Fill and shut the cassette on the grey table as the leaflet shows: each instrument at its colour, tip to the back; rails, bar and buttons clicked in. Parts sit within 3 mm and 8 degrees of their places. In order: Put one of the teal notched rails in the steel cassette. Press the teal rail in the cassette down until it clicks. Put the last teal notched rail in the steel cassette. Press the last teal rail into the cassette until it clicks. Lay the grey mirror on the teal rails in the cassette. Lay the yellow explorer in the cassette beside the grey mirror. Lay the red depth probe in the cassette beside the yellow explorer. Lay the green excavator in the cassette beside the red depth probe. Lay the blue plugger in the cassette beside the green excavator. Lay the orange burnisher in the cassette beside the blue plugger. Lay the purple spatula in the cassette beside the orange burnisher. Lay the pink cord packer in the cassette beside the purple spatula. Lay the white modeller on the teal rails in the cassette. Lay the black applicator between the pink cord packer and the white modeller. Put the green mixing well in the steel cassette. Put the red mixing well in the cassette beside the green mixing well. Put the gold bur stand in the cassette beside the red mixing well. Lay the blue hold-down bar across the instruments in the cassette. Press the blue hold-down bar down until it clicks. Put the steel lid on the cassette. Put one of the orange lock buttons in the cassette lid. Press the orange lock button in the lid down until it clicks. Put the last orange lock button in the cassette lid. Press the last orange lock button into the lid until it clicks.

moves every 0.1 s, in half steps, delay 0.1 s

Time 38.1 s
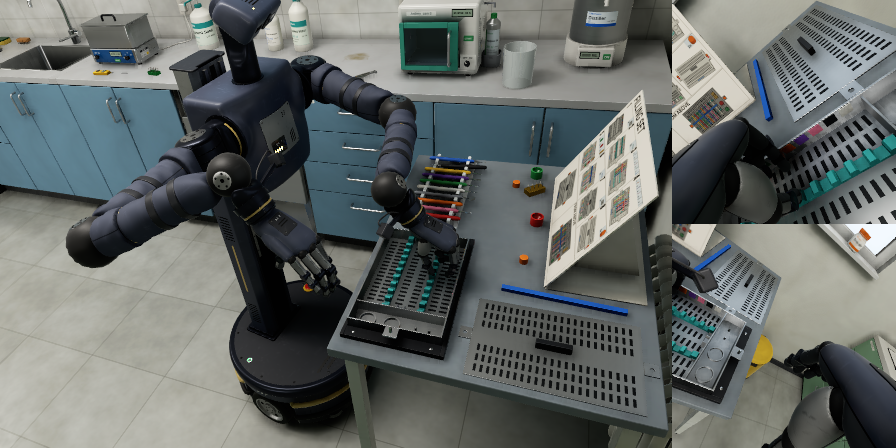C538 R467653418500600500586500448096t515488623i521606624m504606625r487607622l472604602e372634431 L533695453501600499407501536010t515471624i515435626m506456574r490460566l479461559e522644542

L504532501t501500500
L504536501t501501500
L504540501
L506540501t502502501
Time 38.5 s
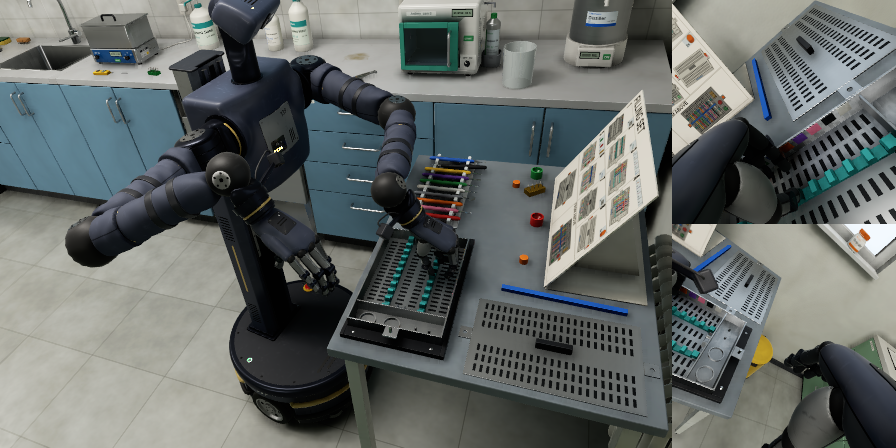C538 R467653418500600500586500448096t515488623i521606624m504606625r487607622l472604602e372634431 L532695453500600499407500536008t514469623i515435626m506456574r490460566l479461559e522645542

hold
Lt502504502
L508540501502498498500
Lt503504503
Lt503505503
L506536499
